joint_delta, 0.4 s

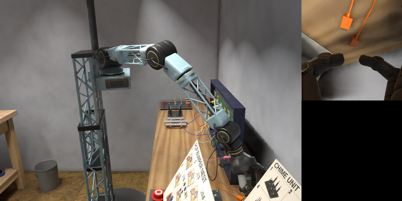R joints 58 81 14 61 -10 16 -99, 678 -702 65, 36 -22 -91, 64 76 7, 29, tips 0 -27 158, 30 122 159, 0 25 160, -30 125 157. Torso joints 810. Base. Camera 186 -1568 753, 7 96 -28, 100 -9 -5

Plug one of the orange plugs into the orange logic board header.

R490527496481498489505499t500500500i500503497m500501499r500500500 B500500500
